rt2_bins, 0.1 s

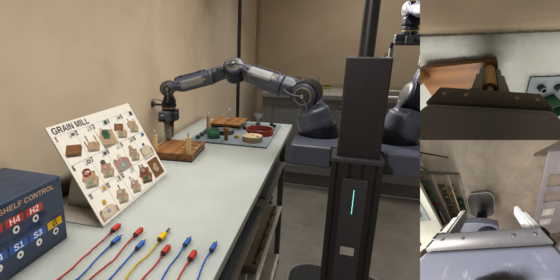R 403 -190 399, 0 0 -100, 0 -100 0, 110. L 25 813 59, 0 0 -100, 99 -10 0, 23. Base. Camera -1403 83 474, 90 33 -27, 35 -94 0

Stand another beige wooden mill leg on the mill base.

0 128 128 128 128 128 128 0 128 128 127 128 128 128 230 128 128 128
